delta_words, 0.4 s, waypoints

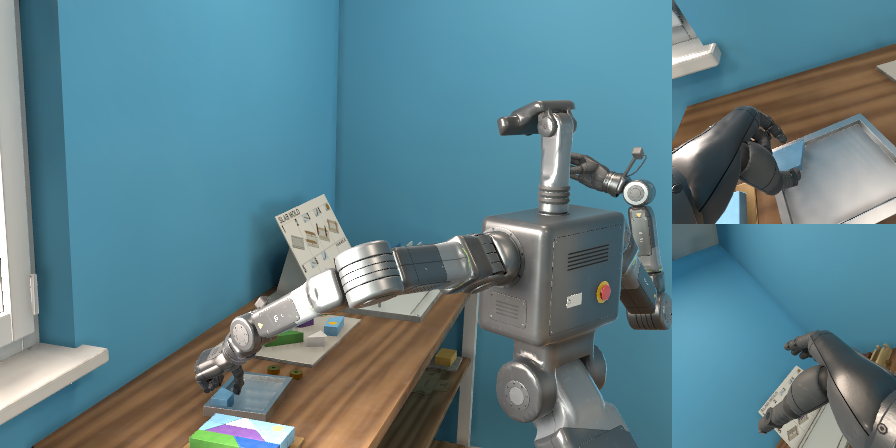R 595 275 2096, -100 -8 0, 3 -29 96, 96, tips 15 -12 123, 21 106 124, 4 106 125, -13 107 122, -28 104 102. L -219 685 1532, 11 91 40, 97 0 -26, 26, tips 16 -18 124, 15 -75 125, 6 -44 65, -10 -42 57, -22 -41 51. Base. Camera 736, 0 21 98, 100 -2 0

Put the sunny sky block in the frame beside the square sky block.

R right 0 tipaway 0 L right 28 up 27 away 56 tipnear 7 cw 22 tipleft 4 open 3t500502500i500498500m500501509r500501506l501501505 B500500500
